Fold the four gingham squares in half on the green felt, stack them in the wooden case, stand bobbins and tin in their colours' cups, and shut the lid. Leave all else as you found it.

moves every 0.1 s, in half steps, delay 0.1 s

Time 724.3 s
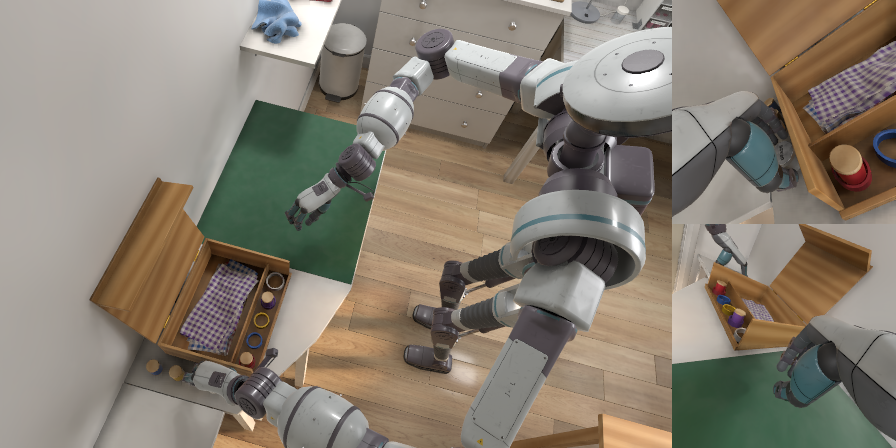C560 R501810426474596486416471455017t522539653i530577655m505576655e599741541 L447823310488599503596513475047t521476653i530408655m506408655e574733253

Lt500491500i500506500m500506500
Lt500498500i500505500m500506500
Lt500501500i500502500m500501500
Lt501497499i500504499m500502499
Lt501492498i500505498m500502498
Lt501491498
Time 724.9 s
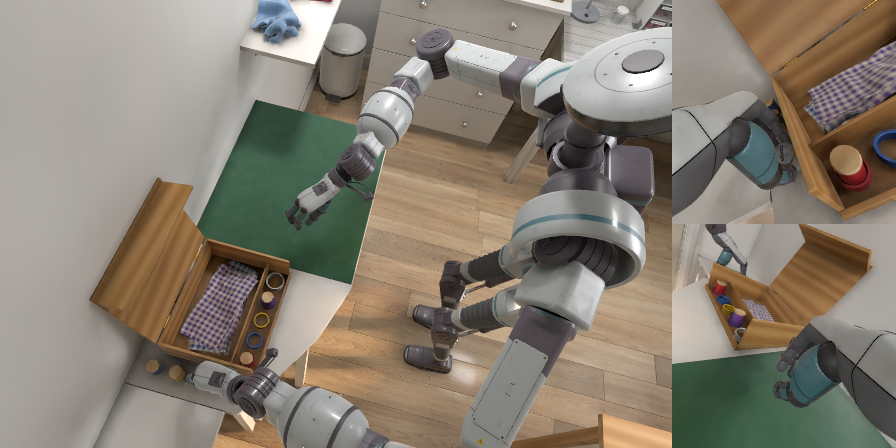C560 R501810426474596486416471455017t522539653i530577655m505576655e599741541 L447823310488599503596513475037t521472653i530414654m506414654e574733253

Lt501490498i500506499m500504499
hold
hold
hold
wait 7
L500494500
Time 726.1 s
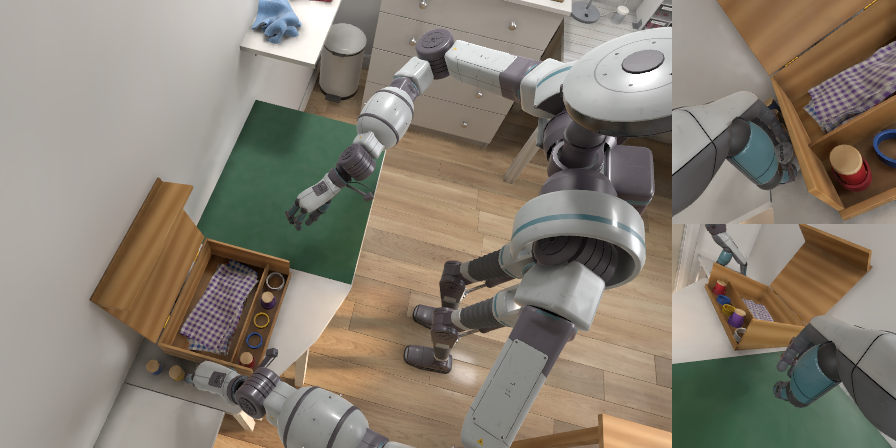C560 R501810426474596486416471455017t522539653i530577655m505576655e599741541 L447823310488599503596513475036t522471653i530414655m505415654e574733253

L500488500
L500476497
L500468497
L500456497
L503448500
